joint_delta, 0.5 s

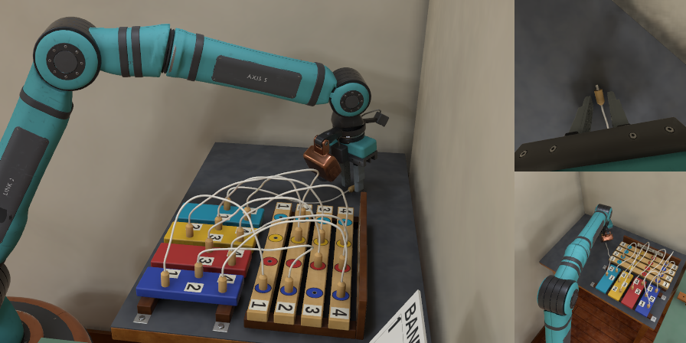R joints 24 24 81 6 67 144, 853 -326 23, 17 3 -99, 18 -98 0, 27. Base. Camera 45 -1278 642, 46 78 -43, 86 -51 0

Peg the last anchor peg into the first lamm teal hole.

R500501507500490501473 B500500500
